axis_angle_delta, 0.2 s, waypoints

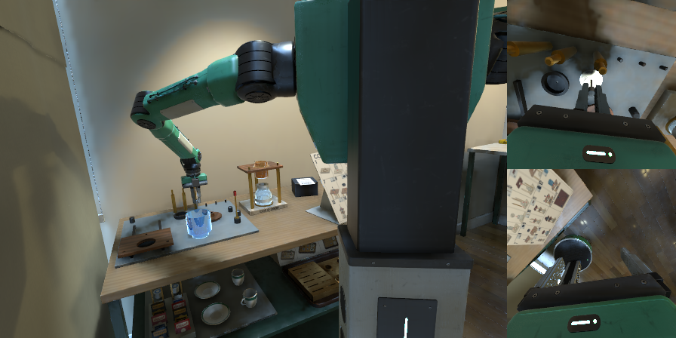R 480 -367 472, 0 0 -100, 0 -100 0, 110. L 523 636 69, 0 0 -100, 51 -86 0, 13. Base. Camera -578 164 461, 96 17 -22, 16 -98 -7

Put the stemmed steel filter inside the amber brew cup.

right position: 0.0 0.0 0.0; rotation: 0.52 -0.86 0.01 0.1
left position: 0.3 -0.4 2.2; rotation: -0.44 -0.44 0.78 0.4; gripper: 0.0
base: 0.0 0.0 0.0
